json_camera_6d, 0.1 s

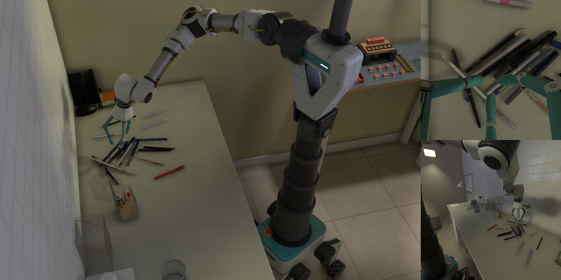R -387 14 2024, -24 75 61, 97 24 8, 26, tips 0 -20 200, 17 10 200, -17 10 199. Base. Camera 1554, 0 -69 -72
{"arm": {"position": [-0.387, 0.014, 2.024], "rotation": [0.088, -0.611, 0.787, 0.966, 0.244, 0.081], "gripper": 0.026, "thumb": [0.000, -0.020, 0.200], "index": [0.017, 0.010, 0.200], "middle": [-0.017, 0.010, 0.199]}, "base": [0.000, 0.000, 0.000]}

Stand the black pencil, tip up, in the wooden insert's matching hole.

{"arm": {"position": [-0.404, 0.002, 2.047], "rotation": [0.336, -0.633, 0.698, 0.938, 0.293, -0.186], "gripper": 0.026, "thumb": [0.000, -0.020, 0.200], "index": [0.017, 0.010, 0.200], "middle": [-0.017, 0.010, 0.199]}, "base": [0.000, 0.000, 0.000]}
